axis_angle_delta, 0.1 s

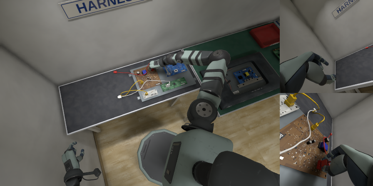R 361 -549 38, 12 -14 -98, 95 30 7, 3, tips 2 28 103, 14 50 106, 6 38 52, -8 36 47. L 521 98 294, 20 -46 -86, -81 41 -41, 21, tips 13 -16 104, 13 -63 105, 5 -37 62, -8 -34 55. Base. Camera 270 -3 985, 11 -33 -94, -94 -35 1

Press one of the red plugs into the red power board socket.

right position: -0.3 0.0 -1.0; rotation: -0.27 -0.14 -0.95 5.2; gripper: 0.0; thumb: 1.4 3.1 -1.4; index: 0.6 -3.3 -1.9; middle: 0.0 0.0 0.1; ring: 0.0 0.0 0.0
left position: 0.1 -0.1 0.0; rotation: 0.77 0.64 -0.02 0.2; gripper: 2.1; thumb: 0.0 0.0 0.0; index: 0.0 0.0 0.0; middle: 0.0 0.0 0.0; ring: 0.0 0.0 0.1
base: 0.0 0.0 0.0
